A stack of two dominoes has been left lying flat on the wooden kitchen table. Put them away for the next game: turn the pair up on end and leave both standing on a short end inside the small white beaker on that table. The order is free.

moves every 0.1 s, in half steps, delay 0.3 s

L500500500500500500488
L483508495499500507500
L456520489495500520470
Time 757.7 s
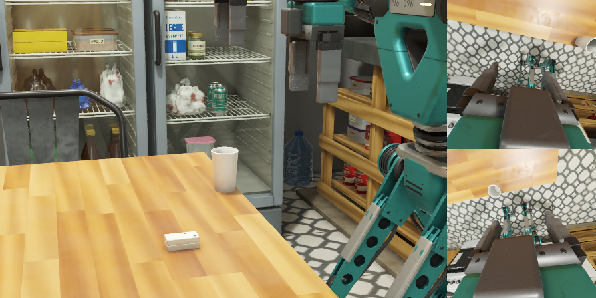C514 R501524564500600500474500597094e514480635 L531536482500600500474500596094e589491438

L427538482490500532500
L405554476489500539477
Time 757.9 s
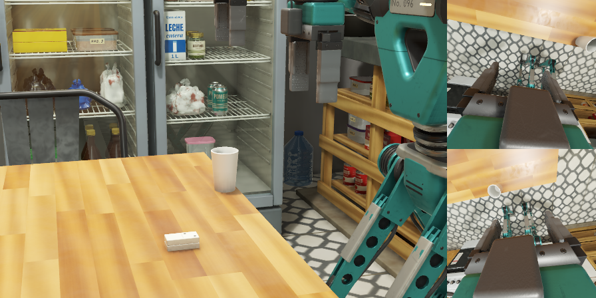C514 R502524564500600500474500597094e514480635 L529537482498600500474500596084e588492438

L397566474489500544500
L400574473489500544500e489530501
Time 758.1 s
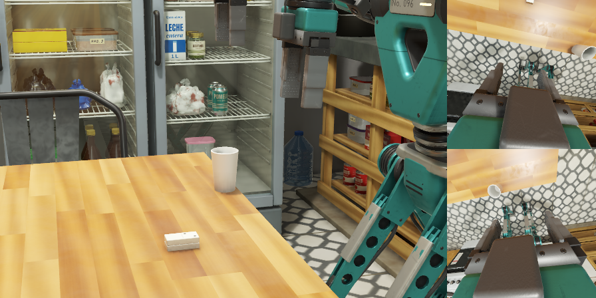C514 R502524564500600500474500597094e514480636 L524539480490599497474500596070e588492437

L405580476489500542500
L411584479489500542500
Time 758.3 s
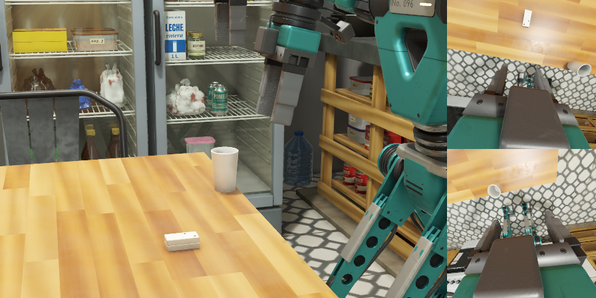C514 R501524564500600500474500597094e514480635 L513546478475597493474500596052e587495438

L423586481492500539500
L437582483492500536500
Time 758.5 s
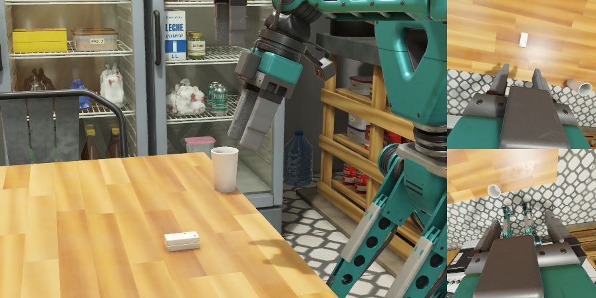C514 R502524564500600500474500597094e514480636 L500556474457589488473500596052e584500438

L454570488493500529500
L470554491495500520500
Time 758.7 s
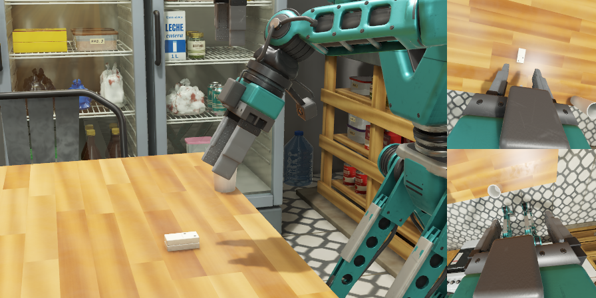C514 R501524564500600500474500597094e514480635 L492566472445582485473500596052e581506439

L483532495498500514500
L494514500
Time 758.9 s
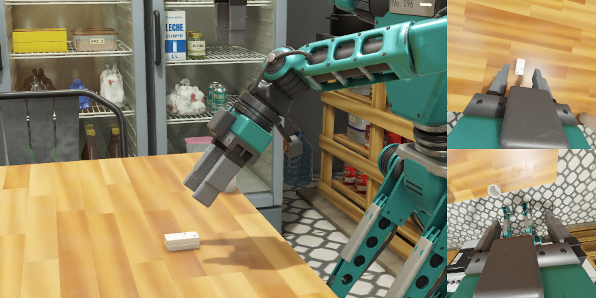C514 R501524564500600500474500597094e514480635 L486574470436575482473500596052e580512440

L500502500
hold
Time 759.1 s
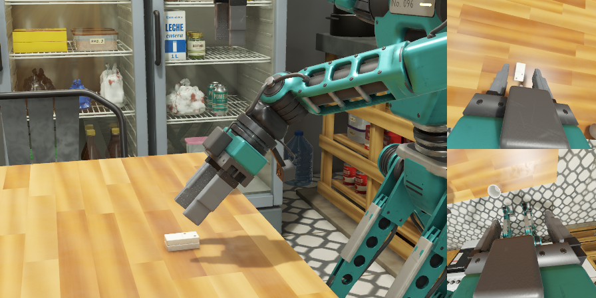C514 R501524564500600500474500597094e514480635 L484577470433572482474500596052e579514441

L500500497500500500491
L499510499e494498503
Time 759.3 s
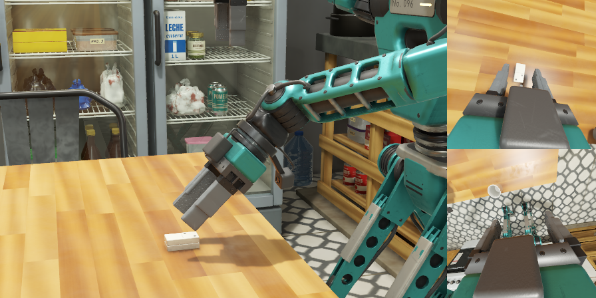C514 R501524564500600500474500597094e514480635 L484578470432571482474500596052e579515441

L496526499
L494532500
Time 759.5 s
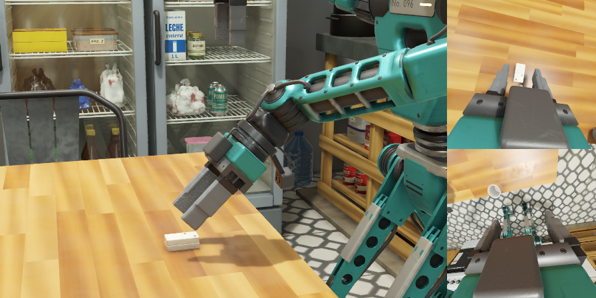C514 R501524564500600500474500597094e514480635 L484578470432571482474500596050e579515441

L497532500
L497526500
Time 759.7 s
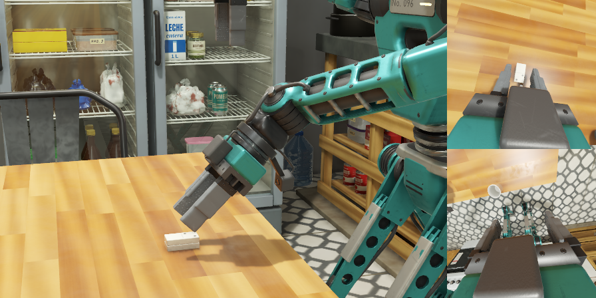C514 R502524564500600500474500597094e514480635 L484581469432571482474500596043e578515441

L497516500500500500473
L499510499
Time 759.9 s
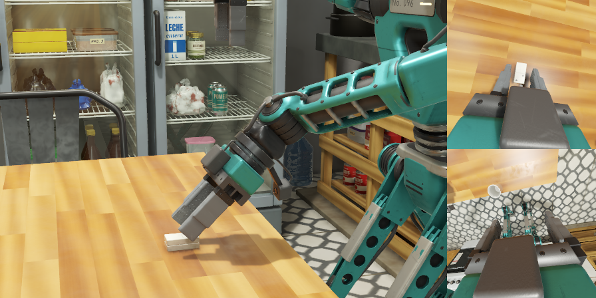C514 R501524564500600500474500597094e514480635 L483584469432571482474500596043e578517442

hold
hold
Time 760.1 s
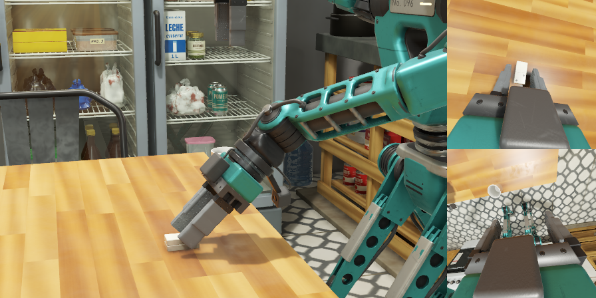C514 R502524564500600500474500597094e514480635 L483586469432571482474500596043e577518442

hold
hold
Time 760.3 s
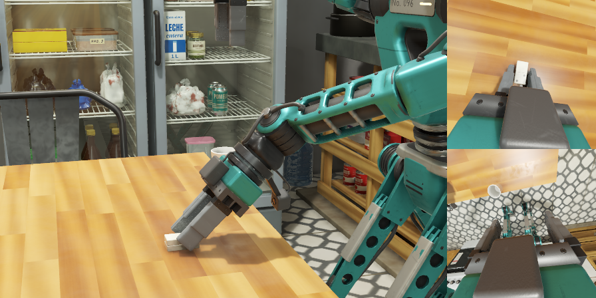C514 R502524564500600500474500597094e514480636 L483587469432571482474500596024e577519442

hold
L500494503500498497500
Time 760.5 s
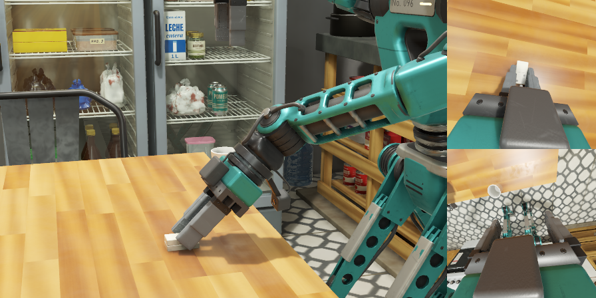C514 R501524564500600500474500597094e514480636 L483587469432571482474500596023e577519442

L500484506500496494500
L502480518504490484500
L507482531511482470500
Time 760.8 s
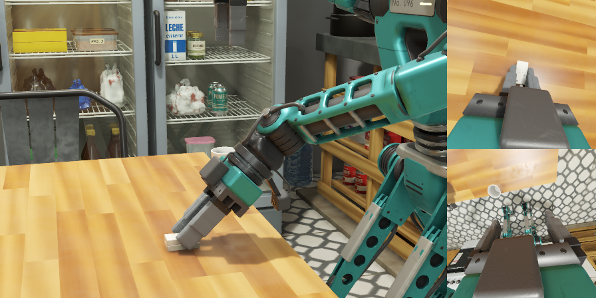C514 R501524564500600500474500597094e514480636 L483586469432571481473500596023e577518443

L510484542516476458500e446468532
L514486550520470451500
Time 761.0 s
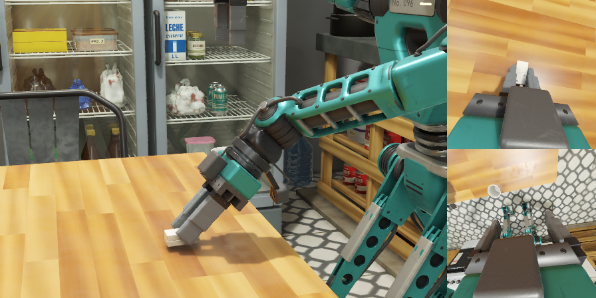C514 R501524564500600500474500597094e514480636 L483585470435573480471500596023e576518443

L515488557524468446500
L516492560530468446500
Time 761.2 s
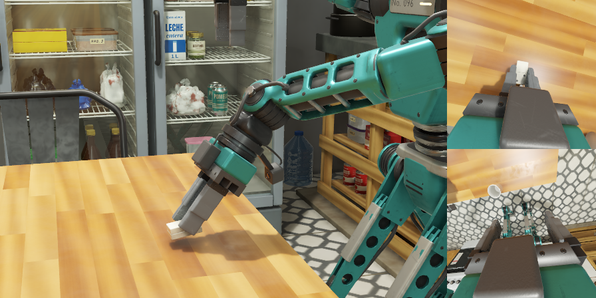C514 R502524564500600500474500597094e514480635 L484582475451585480461499592023e569514447

L516494560533468449500
L518496560536468452500
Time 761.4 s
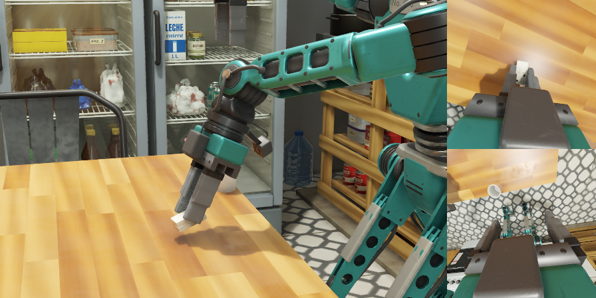C514 R502524564500600500474500597094e514480635 L485581480466592482453500588023e565512449

L517498559540468456500
L515498557541468458500
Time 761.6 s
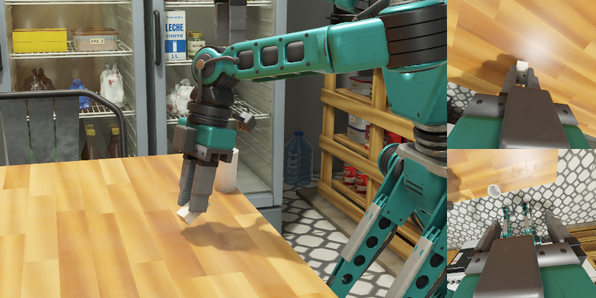C514 R502524564500600500474500597094e514480635 L487580488492599493440500580023e556513458

L517500559544468461500
L516502560546468464500
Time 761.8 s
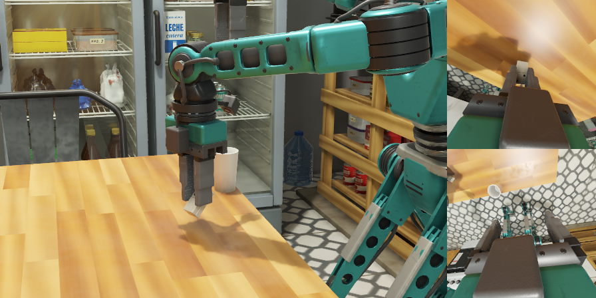C514 R501524564500600500474500597094e514480636 L489580495509599509430500572023e552515464

L515506555545468468500
L514508550541472473500
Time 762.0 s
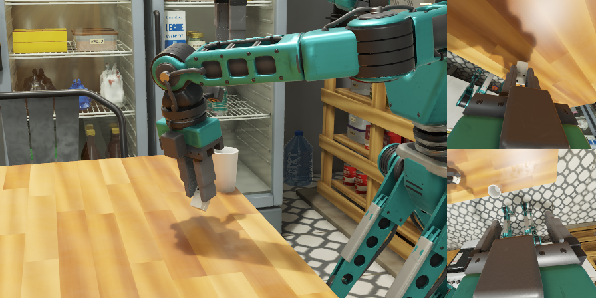C514 R501524564500600500474500597094e514480636 L490580500518596522424500565023e551517466

L510512539534478480500
L507518525522486488500
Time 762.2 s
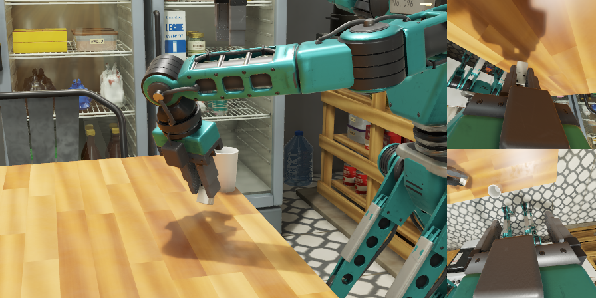C514 R501524564500600500474500597094e514480636 L492580506527587542416499555023e549521470

L505520513511492494500
L500514506
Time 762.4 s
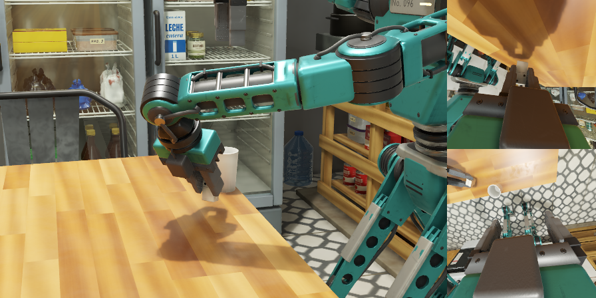C514 R501524564500600500474500597094e514480636 L493581512530575559411500545023e549527473

L500508500
L500502500500500500500
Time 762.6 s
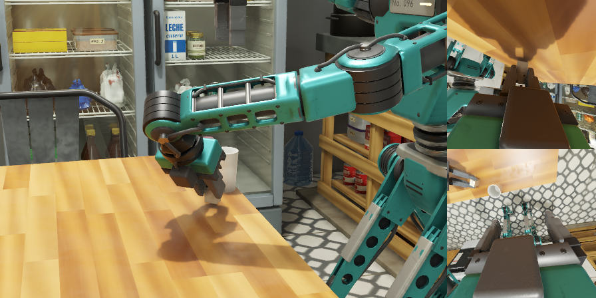C514 R501524564500600500474500597094e514480636 L494584514530571564409500542023e550529474

hold
hold
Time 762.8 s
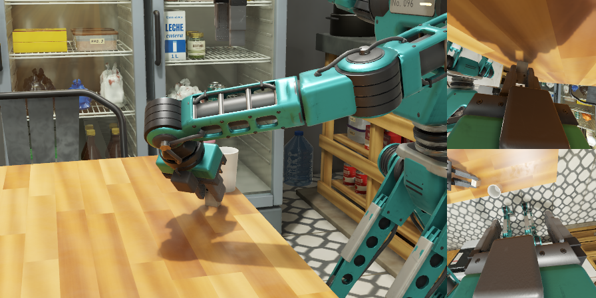C514 R501524564500600500474500597094e514480636 L494584514529571564409500542023e549530474

L500502500500500500515
hold
hold
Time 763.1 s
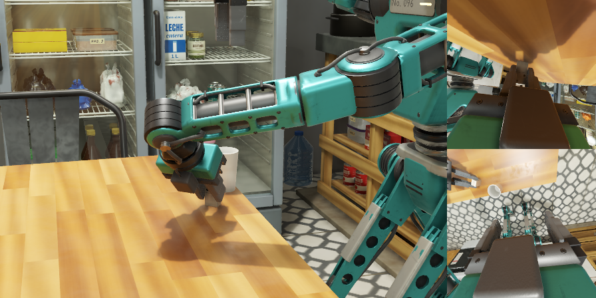C514 R502524564500600500474500597094e514480636 L494584514529570565409500541023e549530474

hold
hold
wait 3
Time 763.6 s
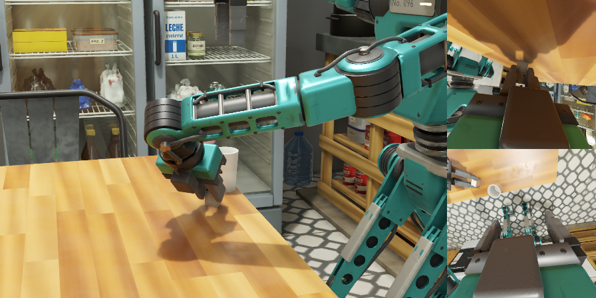C514 R502524564500600500474500597094e514480636 L494584514529570565409500541023e549530475

L499498499497504503508
L499496499489512506500
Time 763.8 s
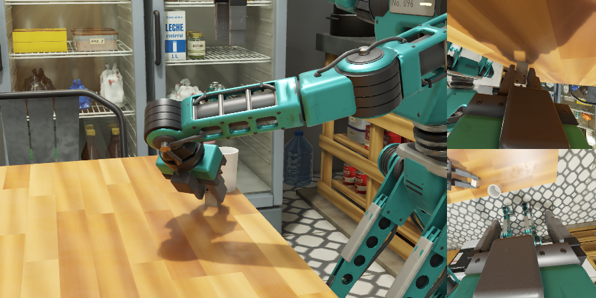C514 R501524564500600500474500597094e514480636 L494585514529570565409500541037e549530475

L500494500479524511500e489472506
L500492500471536520500
